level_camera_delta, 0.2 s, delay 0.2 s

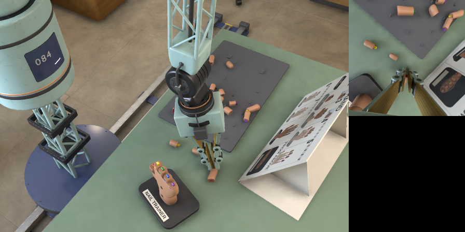R 72 939 581, 20 97 -11, 98 -20 -3, 7. Base. Camera 968, -4 78 63, 100 5 0

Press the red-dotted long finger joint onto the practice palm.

R499483501498509493493
